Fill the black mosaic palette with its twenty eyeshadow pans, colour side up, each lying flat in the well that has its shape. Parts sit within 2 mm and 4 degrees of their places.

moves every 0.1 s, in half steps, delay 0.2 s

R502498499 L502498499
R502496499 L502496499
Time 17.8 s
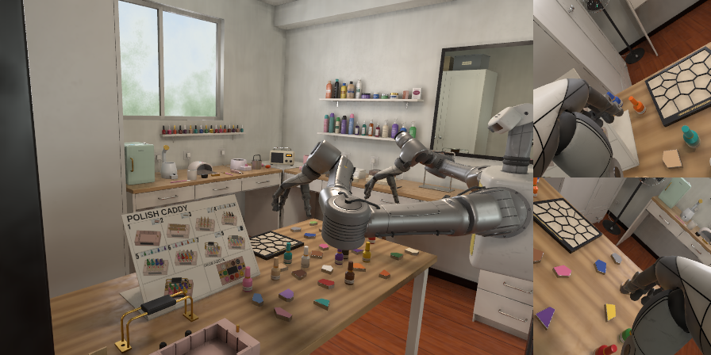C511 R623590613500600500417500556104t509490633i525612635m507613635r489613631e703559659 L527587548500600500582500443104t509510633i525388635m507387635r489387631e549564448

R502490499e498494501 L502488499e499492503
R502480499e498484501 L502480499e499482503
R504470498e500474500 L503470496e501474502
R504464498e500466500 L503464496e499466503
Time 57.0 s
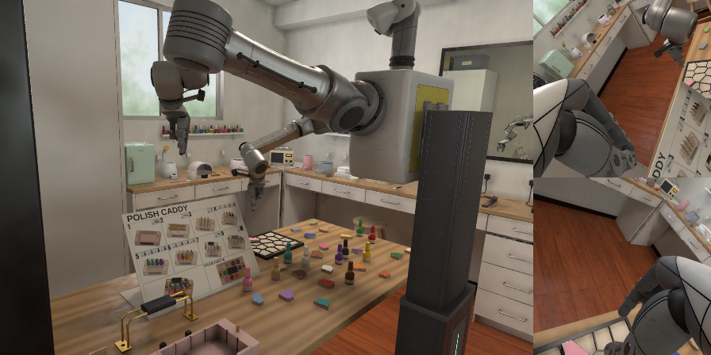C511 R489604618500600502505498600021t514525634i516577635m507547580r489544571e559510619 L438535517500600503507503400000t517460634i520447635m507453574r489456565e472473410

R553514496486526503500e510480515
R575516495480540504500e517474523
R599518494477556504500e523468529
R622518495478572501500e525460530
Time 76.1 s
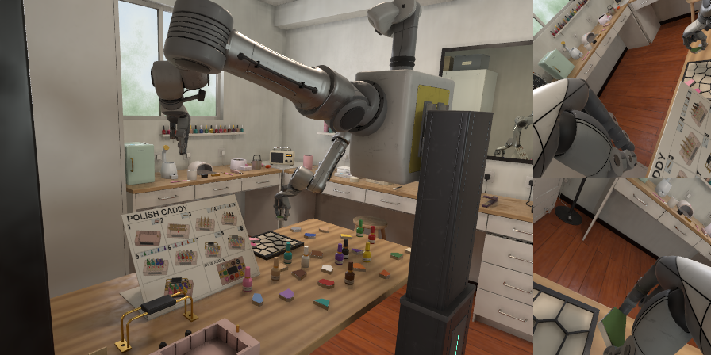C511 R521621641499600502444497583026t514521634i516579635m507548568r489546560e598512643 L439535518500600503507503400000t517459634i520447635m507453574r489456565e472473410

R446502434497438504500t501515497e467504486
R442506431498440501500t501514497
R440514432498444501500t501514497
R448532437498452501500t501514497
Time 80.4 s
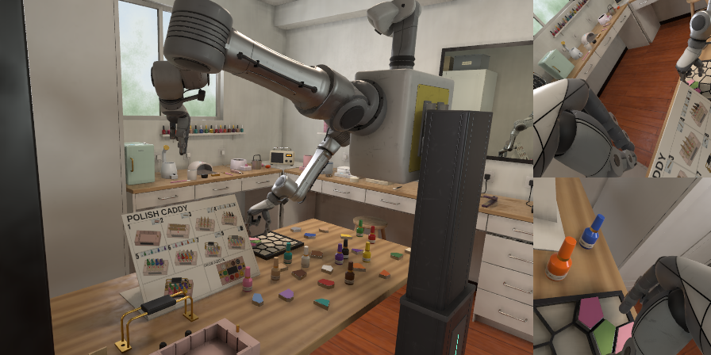C511 R494629609497600499400497496033t513515634i517581635m507547579r489543570e583523634 L439535518500600503507503400000t517459634i520447635m507453574r489456565e472473410

R546464418499460498500t501503500
R550480411499458498500t501504500
R550492409499456498500i500496500
R552498408499454498500t500507499i501491499m500500498r500501498
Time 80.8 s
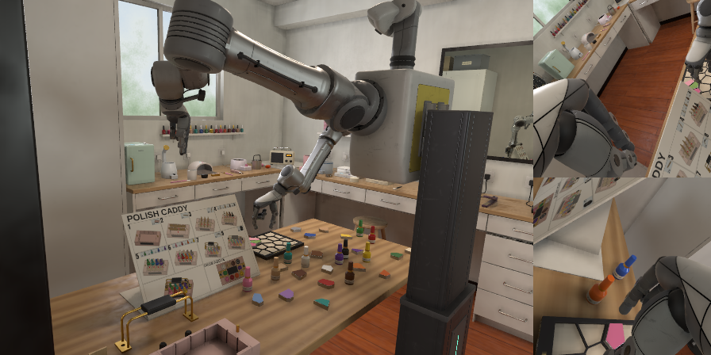C511 R501619596497600499404497473030t513518634i516581635m507547580r489543571e583512637 L439534517500600503507503400000t517459634i520447635m507453574r489456565e472473410

R552498408497456499500t500501500i500499500m499500500r500500501
R552498408497458499500i500504500r500500501
R552500408499460498500
R550500409500466500500m500500501
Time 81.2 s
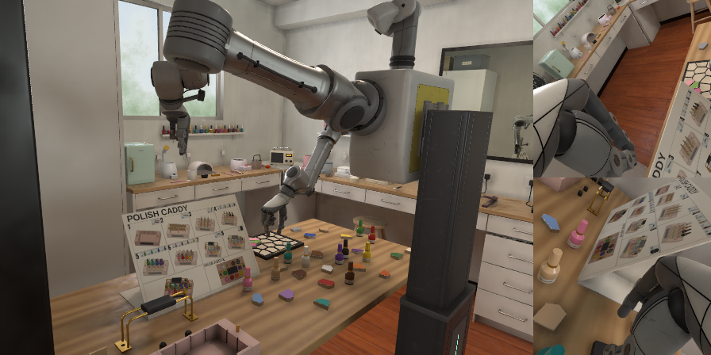C511 R512618573498600498420497440023t514523634i517576635m507547579r489543571e581511636 L438535518500600503507503400000t517459634i520447635m507453574r489456565e472473410

R550498409500474500500e456498469
R550498409499480498500e450498463
R551498406e451502461
R553498405e450508454
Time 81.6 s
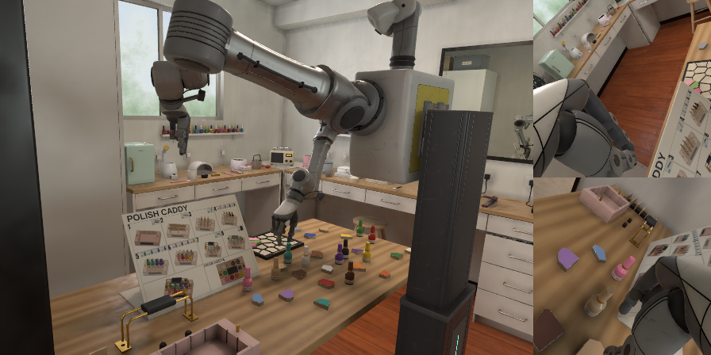C511 R522618553498600498436497423026t514522634i516581635m506547580r489543572e573511631 L439535517500600503507503400000t517459634i520447635m507453574r489456565e472473410

R554498407e448512446
R555498404e447516440
R555500404e457530442
R553502405e479558452
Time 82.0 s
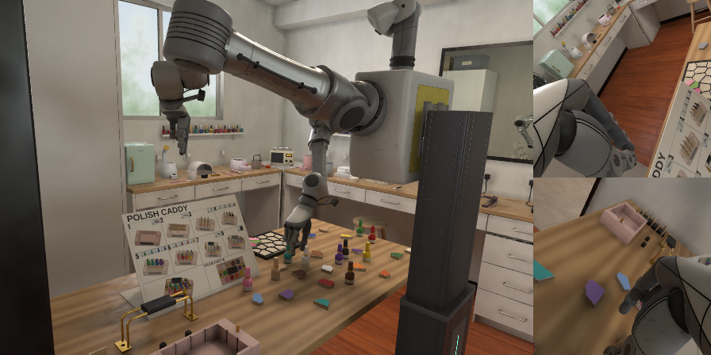C511 R531618535499600498438497422026t514522634i516581635m506547580r489543572e561512621 L439535517500600503507503400000t517459634i520447635m507453574r489456565e472474410

R553508405e499584460
R552518408e513602461
R547536420e533618464
R537552434e553624471
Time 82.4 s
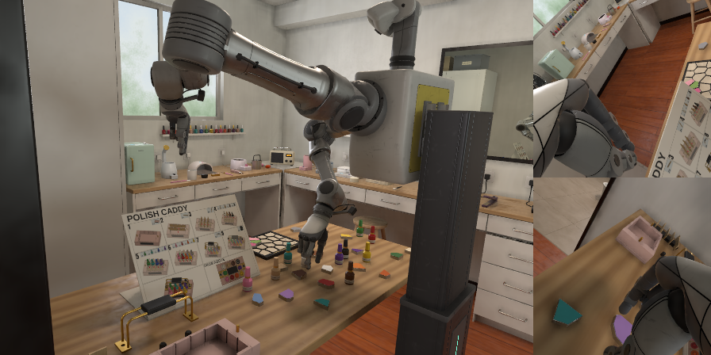C511 R543619511499600497438498422026t514522634i516581635m506547580r489543572e555524610 L438535517500600503507503400000t517459634i520447635m507453574r489456565e472474410

R525556459e558604482
R513550482e553572492
R506528494e531536499
Re512512500 Lt501496499
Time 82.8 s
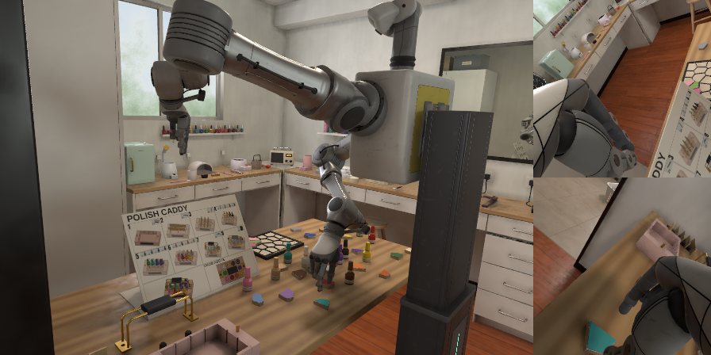C511 R549631498499600498438498422026t514522634i516581635m506547580r489543572e564549603 L439534517500600503507503400000t517459634i520446635m507453574r489456565e472474410

R501500502
hold
Li499498500
hold
